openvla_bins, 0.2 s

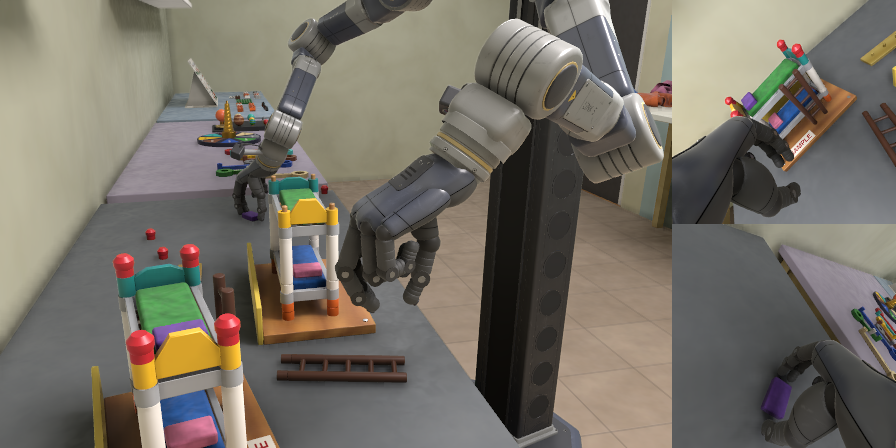R -199 -29 1385, 1 95 32, -68 -23 70, 56, tips 15 12 125, 24 82 125, 6 83 125, -10 40 66, -21 39 60. L 53 66 562, 1 95 31, 99 -7 15, 25, tips 15 -27 124, 23 -67 126, 7 -67 125, -10 -40 66, -21 -39 59. Base. Camera 426, -1 -95 -32

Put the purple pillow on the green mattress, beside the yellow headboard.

128 128 128 128 128 128 129 128 132 128 128 124 128 128 124 128 128 128 128 128 128 128 128 128 128 128 128 128 67 128 128 128 128 128 128 128 128 128 128 128 128 128 128 128 128 128 128
